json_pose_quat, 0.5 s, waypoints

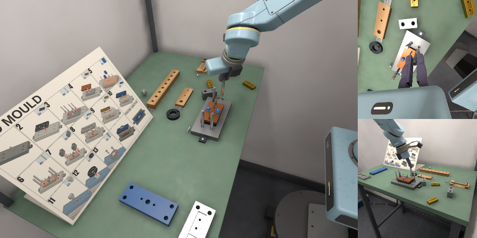R 568 -28 146, 22 -26 -94, -77 -64 0, 9. Camera 440 576 570, 33 -62 -71, -91 -41 -6
{"arm": {"position": [0.568, -0.028, 0.146], "rotation": [0.073, 0.892, -0.416, 0.160], "gripper": 0.009}}

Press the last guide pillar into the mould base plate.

{"arm": {"position": [0.567, -0.029, 0.107], "rotation": [0.073, 0.892, -0.417, 0.159], "gripper": 0.000}}
